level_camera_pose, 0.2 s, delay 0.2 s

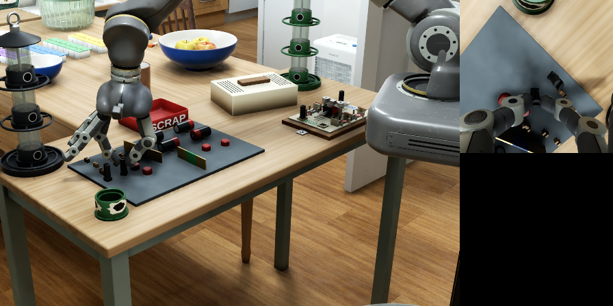R -224 592 1262, -9 100 1, -99 -9 8, 7, tips 0 -16 176, 30 111 168, 0 14 178, -30 117 163. Base. Camera 1403, 0 42 91, 100 -1 0
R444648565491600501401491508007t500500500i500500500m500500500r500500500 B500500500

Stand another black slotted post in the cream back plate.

R452637571490599502401490512000t500516493i500497501m500476488r500487508
